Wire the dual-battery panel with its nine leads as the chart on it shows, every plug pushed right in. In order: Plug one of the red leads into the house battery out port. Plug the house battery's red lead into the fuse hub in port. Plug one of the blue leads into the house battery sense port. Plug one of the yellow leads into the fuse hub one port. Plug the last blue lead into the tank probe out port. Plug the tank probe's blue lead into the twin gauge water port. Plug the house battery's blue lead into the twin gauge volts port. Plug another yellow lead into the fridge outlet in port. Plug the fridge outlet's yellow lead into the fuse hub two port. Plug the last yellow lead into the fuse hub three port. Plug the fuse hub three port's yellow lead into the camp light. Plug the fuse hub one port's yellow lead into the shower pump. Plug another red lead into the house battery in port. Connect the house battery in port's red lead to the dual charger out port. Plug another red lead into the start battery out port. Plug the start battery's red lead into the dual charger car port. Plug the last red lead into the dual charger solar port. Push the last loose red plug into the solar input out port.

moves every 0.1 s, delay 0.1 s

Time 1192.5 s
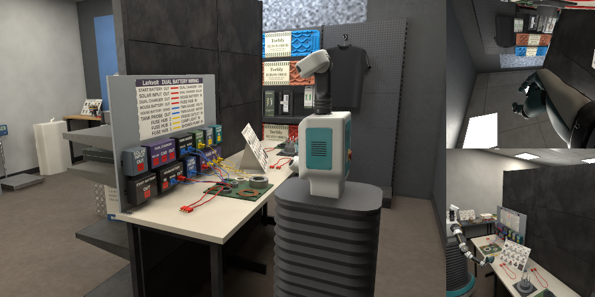C513 R639605760551416517496518598016t515525624i515569625m506543574r490540566l479539559e638608661

R499563490482494495500
R496563488481494497500
R494562488481494500500
R494561489480493503500
R492561489480493506500
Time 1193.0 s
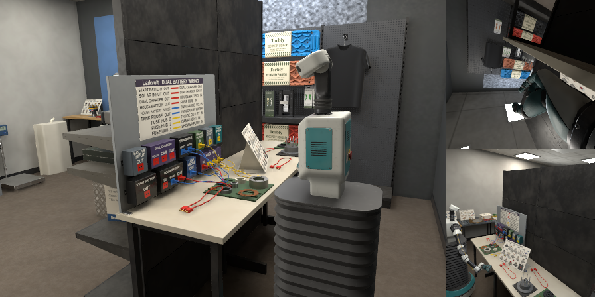C513 R638637757540422548490548587016t515525624i515569625m506543574r490540566l479539559e640617652

R491560489479494507500
R490560487479495508500
R489559486479495510500
R487559484479495511500
R486555482479496512500
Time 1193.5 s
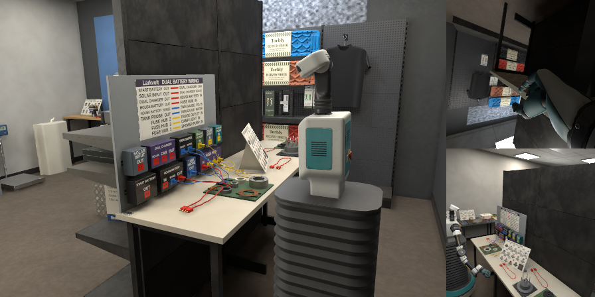C513 R634669752541448575475572564016t515525624i515569625m506543574r490540566l479539559e638623645

R485554479479496512500
R484550478480496512500
R485544479482497510500
R487534481485498509500
R489526484488498507500
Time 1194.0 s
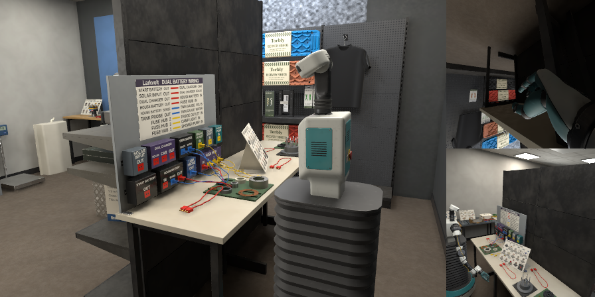C513 R628697743543484589457583535016t515525624i515569625m506543574r490540566l479539559e635628640

R491520486491499506500
R494511491495499503500
hold
hold
hold
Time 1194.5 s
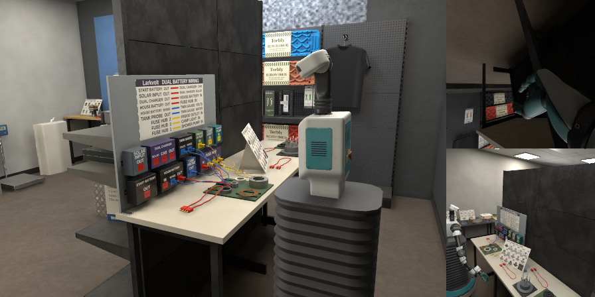C513 R624707738541499591450583524016t515525624i515569625m506543574r490540566l479539559e634629639

hold
R499497499
R498496500
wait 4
R501498499499499499500
R505500498496496496500
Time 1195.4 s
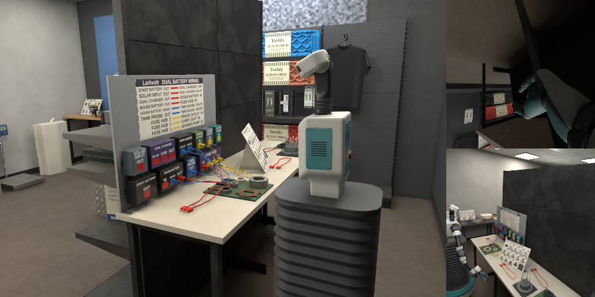C513 R624707738541499591450583524016t515525624i515569625m506543574r490540566l479539559e634629639

R511503496493491492500
R517507494489485487500
R523509491486480483500
R529510487483477479500
R533511482480475477500
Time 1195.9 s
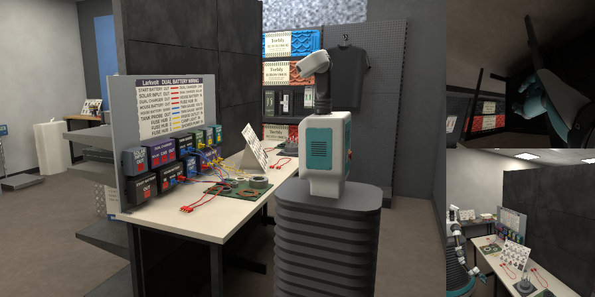C513 R629710737525506597462592504016t515525624i515569625m506543574r490540566l479539559e641626640

R538511477477473475500
R541508474476472475500
R543505470476473476500
R541502470477476478500
R537499472479480481500
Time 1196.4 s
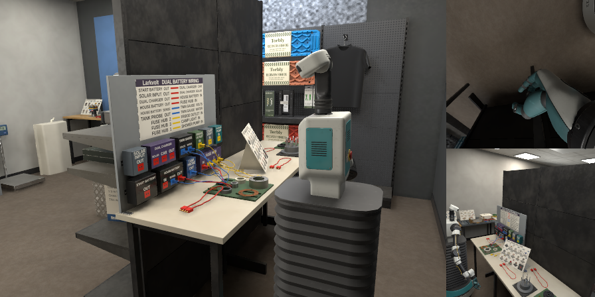C513 R648718726490539592509592462016t515525624i515569625m506543574r490540566l479539559e655616642

R532497476482484484500
R523496482487488489500
R512496490492493494500
R504497495
hold
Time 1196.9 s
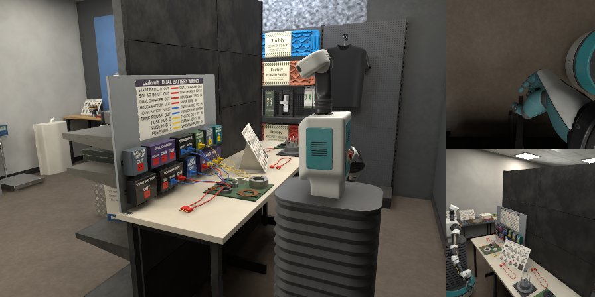C513 R662719716480564574540574447016t515525624i515569625m506543574r490540566l479539559e662609644

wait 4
R498498499
hold
hold
R498496500500500499500
R501490504497500497500
R505482510495500494500
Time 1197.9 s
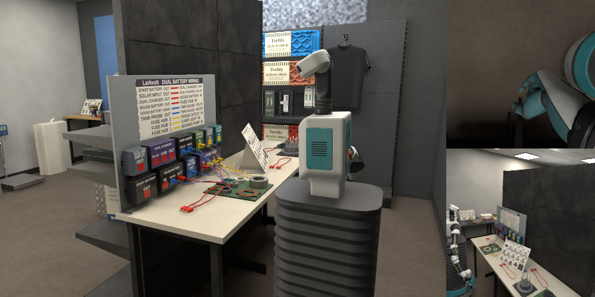C513 R662719716481565574541574446016t515525624i515569625m506543574r490540566l479539559e662609644

R509473515492499491500
R512466518491500488500
R516456521491502484500
R520449523491503481500
R522444523492505479500
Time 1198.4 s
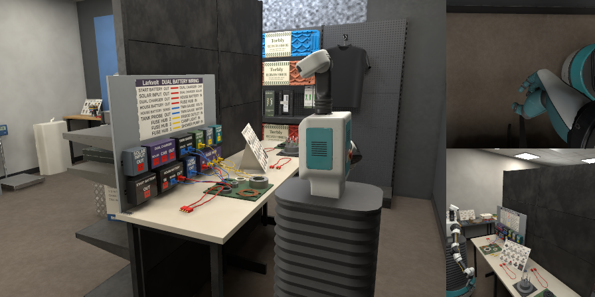C513 R667707723493575565552559438016t515525624i515569625m506543574r490540566l479539559e661599654

R522441522494506478500
R521439519497506478500
R520438517499507478500
R519438515500507477500
R517438513502508477500
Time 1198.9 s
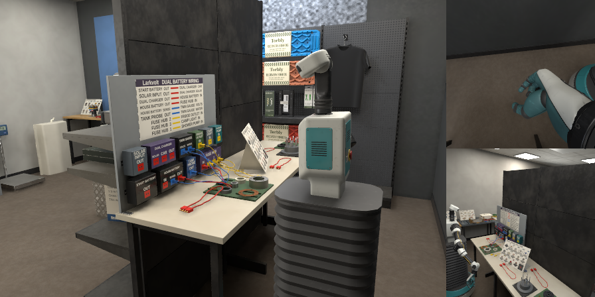C513 R679680733526577558562533429016t515525624i515569625m506543574r490540566l479539559e657584665

R515438510504508477500
R515437508507508476500
R515438505509508474500
R515440501511507473500
R514445497513506473500
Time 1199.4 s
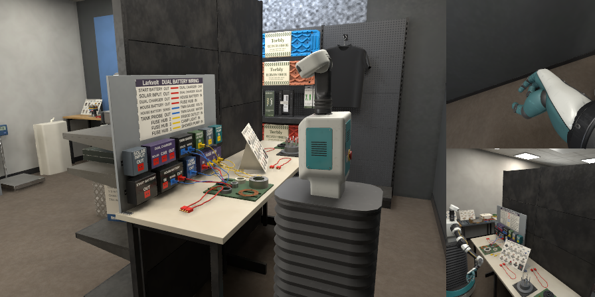C513 R689650740560555558562514423016t515525624i515569625m506543574r490540566l479539559e652574671

R515450494514504473500
R514456490516503474500
R513461487518502475500
R512468482519500476500
R512475478519498477500
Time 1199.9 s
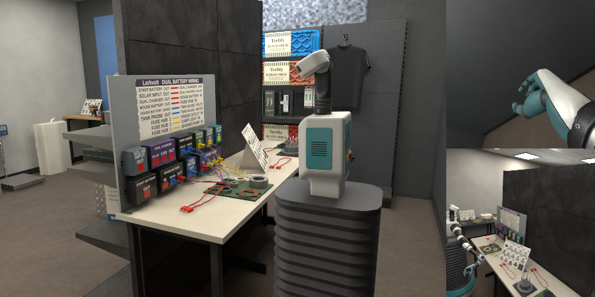C513 R696626738578509561561508421016t515525624i515569625m506543574r490540566l479539559e651570672

R512486471520494479500
R512497464521492483500
R511511457520490490500
R510521454518489496500
R507525455514489501500
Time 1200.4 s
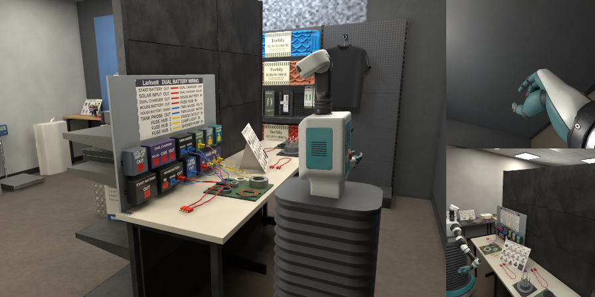C513 R702621725568465564571513431016t515525624i515569625m506543574r490540566l479539559e656573669

R505524459510491504500
R502518468507494504500
R501511478504496503500
R500505488502498502500
hold
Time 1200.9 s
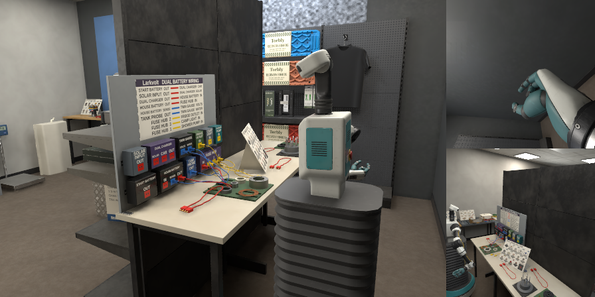C513 R705631707561457566579526445016t515525624i515569625m506543574r490540566l479539559e662576664

hold
hold
hold
R498493499e501498499
R498487499e502492498
R498478500e503483498
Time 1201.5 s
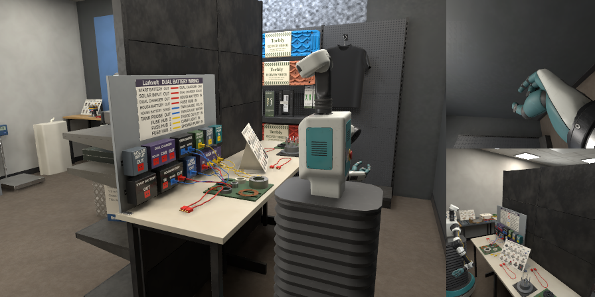C513 R705631706561457567579527445016t515525624i515569625m506543574r490540566l479539559e662576664

R499471500e502476500
R499469499e500473501
R499474498e503479498
R499477499e504482496
R499476500e504482496
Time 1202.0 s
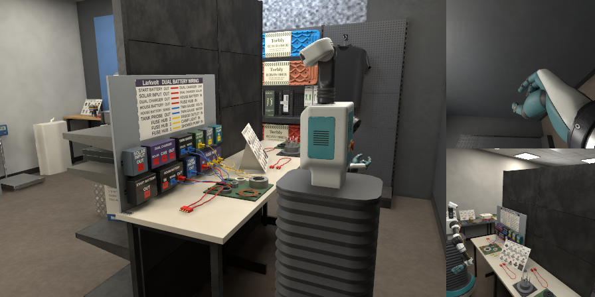C513 R705619706561457567579527445016t515525624i515569625m506543574r490540566l479539559e662564665

R499475499e504481496
R499476499e505482495
R499476499e505483495
R498476499e504482496
R498476499e504482496
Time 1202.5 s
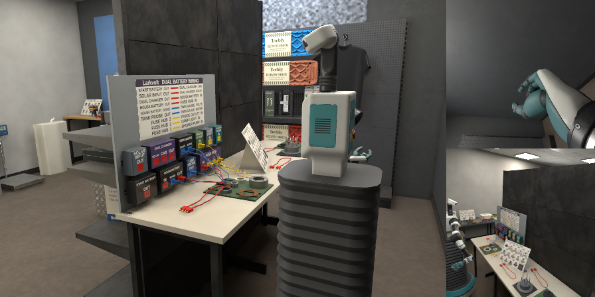C513 R705609706561457567579527445016t515525624i515569625m506543574r490540566l479539559e663554664

R498479499e505486494
R499484499e507492492
hold
hold
hold
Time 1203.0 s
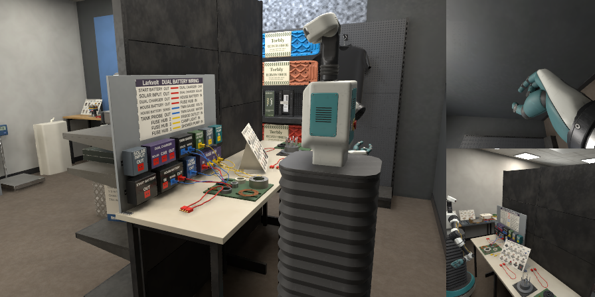C513 R705602706561457567579527445016t515525624i515569625m506543574r490540566l479539559e665547662

hold
hold
hold
B500499504
B499497513
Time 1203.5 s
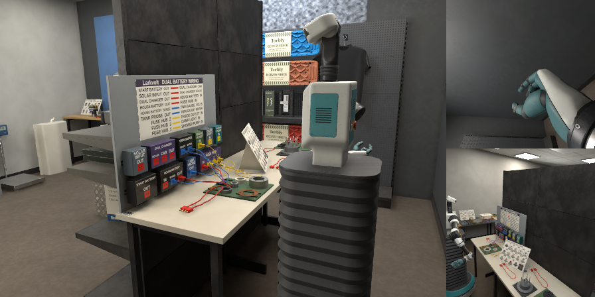C513 R705602706561457567579527445016t515525624i515569625m506543574r490540566l479539559e665547662

B498495524
B497492536
B496489546
B496487556
B496486564
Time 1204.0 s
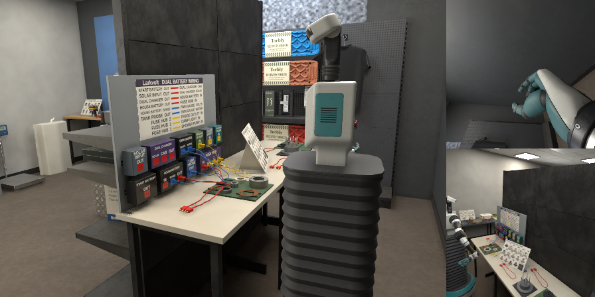C513 R689602721552457574585527455016t515525624i515569625m506543574r490540566l479539559e656547670

B495484571
B495483577
B495482579
B495481581
B494482581
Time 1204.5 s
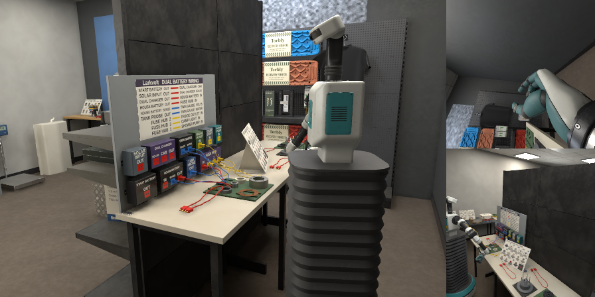C513 R646602747531457585594527480016t515525624i515569625m506543574r490540566l479539559e630547688

B495483578
B495483574
B495484567
B496486561
B497489552
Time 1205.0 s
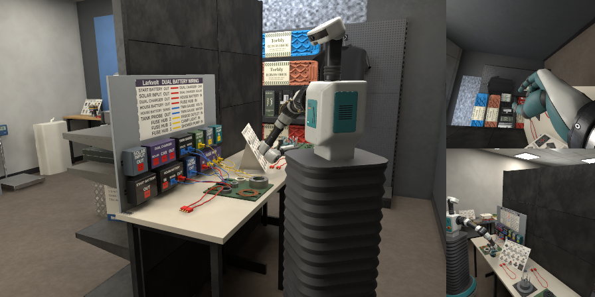C513 R599602760507457590596527506016t515525624i515569625m506543574r490540566l479539559e598547699

B497491542
B497493531
B498496519
hold
hold
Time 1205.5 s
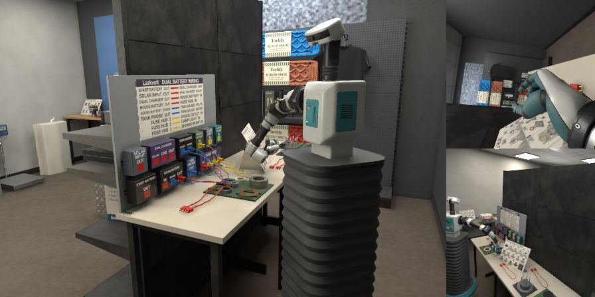C513 R577602761496457590595527517016t515525624i515569625m506543574r490540566l479539559e581547701

hold
hold
hold
R499500499497501497500
R499502499494501495500
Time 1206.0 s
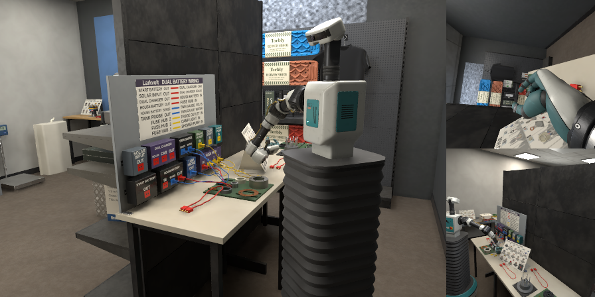C513 R578602761496457590595527517016t515525624i515569625m506543574r490540566l479539559e581547701

R499506499489502491500
R498508499485503487500
R498511498482504482500
R497512498480504479500
R498512497479504477500
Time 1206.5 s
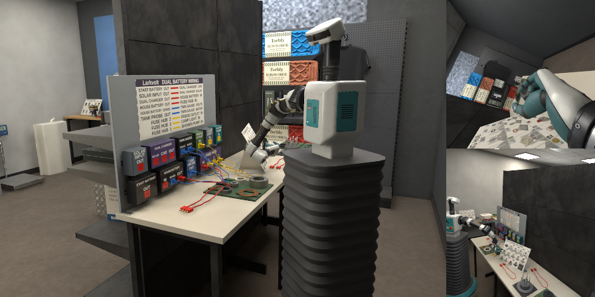C513 R577608762494480598599509508016t515525624i515569625m506543574r490540566l479539559e581547701

R497510497479503476500
R497509496480502475500
R498508495481502475500
R499508495481502474500
R498507495481502474500
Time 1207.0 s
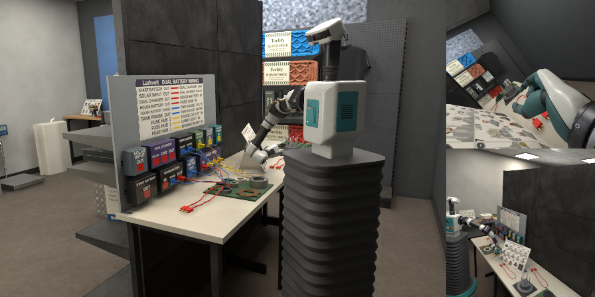C513 R576615760498515599595470507016t515525624i515569625m506543574r490540566l479539559e581547701

R498507495481502474500
R498506494481502474500
R499506494482502474500
R499505494482502475500
R499505493481502475500
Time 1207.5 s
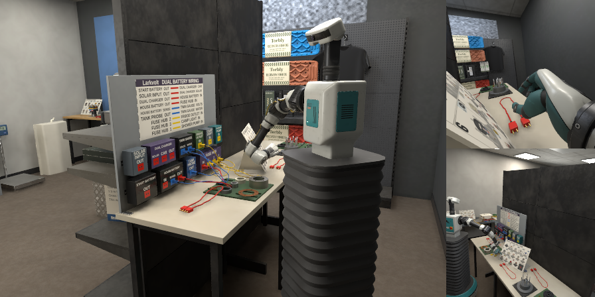C513 R576621758514543589574436519016t515525624i515569625m506543574r490540566l479539559e581547701

R499504493481502475500
R500503493480503475500
R500502493480505476500
R498501491479507477500
R495500489478508479500
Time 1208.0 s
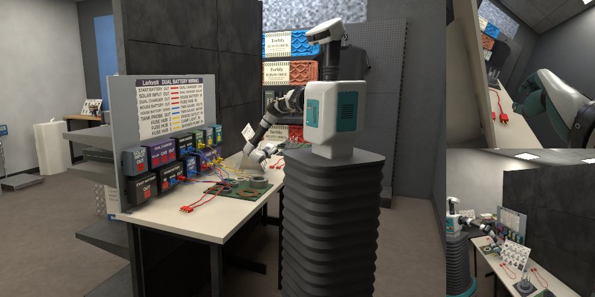C513 R578624755540558570545420540016t515525624i515569625m506543574r490540566l479539559e579546701

R489500485476509482500
R483501482474510486500
R478502478472511490500
R475503475471511494500
R472506472470509499500
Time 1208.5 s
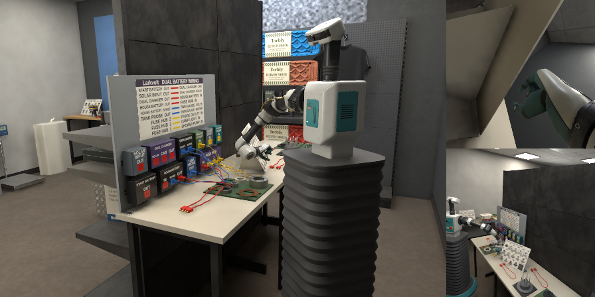C513 R572627745565568534535433566016t515525624i515569625m506543574r490540566l479539559e574544701

R470508470469507502500
R469508469469505505500
R469507470470504507500
R470505473473502509500
R473503477477501509500
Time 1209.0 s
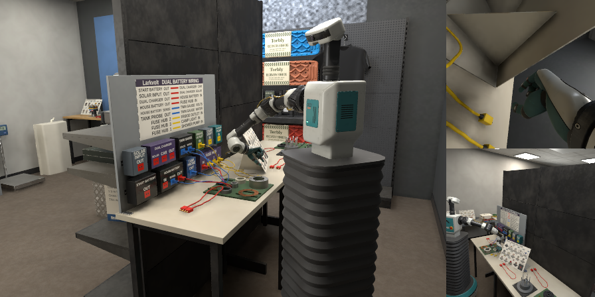C513 R557632729563577490544475586016t515525624i515569625m506543574r490540566l479539559e569542700

R479501482482500508500
R485499487488500506500
R492498493494500503500
hold
hold
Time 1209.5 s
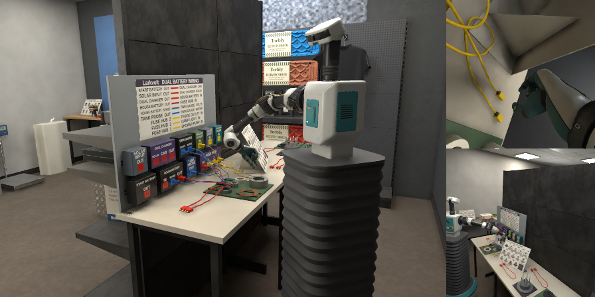C513 R548633722556578472546499589016t515525624i515569625m506543574r490540566l479539559e567540699

hold
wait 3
R502496498
R503496498
hold
hold
